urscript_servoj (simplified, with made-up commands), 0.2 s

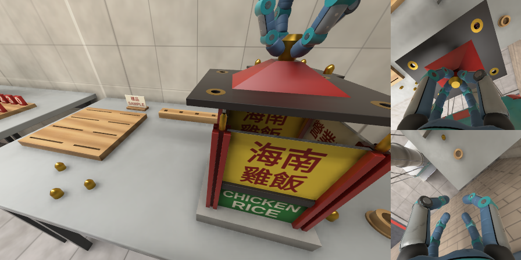R joints 109 114 -93 137 -68 89 -52, 273 -399 323, 0 0 -100, 8 -100 0, 37, tips 0 -25 123, 25 0 124, 0 25 123, -25 0 123. L joints 99 21 -67 93 -80 94 19, 367 -40 302, -2 -2 -100, 28 -96 1, 14, tips 0 13 122, 14 0 122, 0 -15 122, -14 0 122. Torso joints 419. Base. Head 15 35. Camera 162 23 308, 79 21 -57, 26 -97 0
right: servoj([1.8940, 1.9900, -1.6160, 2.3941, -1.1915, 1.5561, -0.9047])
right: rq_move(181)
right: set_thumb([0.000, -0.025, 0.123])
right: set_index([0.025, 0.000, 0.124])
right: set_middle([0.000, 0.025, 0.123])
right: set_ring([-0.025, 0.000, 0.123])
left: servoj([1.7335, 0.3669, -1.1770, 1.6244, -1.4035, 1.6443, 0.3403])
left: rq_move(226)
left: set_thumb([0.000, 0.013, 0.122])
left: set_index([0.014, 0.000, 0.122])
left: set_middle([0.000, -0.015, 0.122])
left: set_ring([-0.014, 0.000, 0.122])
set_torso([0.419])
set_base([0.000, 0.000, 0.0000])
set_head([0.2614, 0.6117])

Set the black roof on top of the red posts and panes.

right: set_thumb([0.000, -0.026, 0.123])
right: set_index([0.026, 0.000, 0.123])
left: servoj([1.7341, 0.3399, -1.1825, 1.6306, -1.4062, 1.6318, 0.3713])
left: rq_move(255)
left: set_thumb([0.001, -0.013, 0.103])
left: set_index([-0.017, -0.003, 0.098])
left: set_middle([0.002, 0.019, 0.095])
left: set_ring([0.022, -0.002, 0.092])
set_head([0.2598, 0.6117])
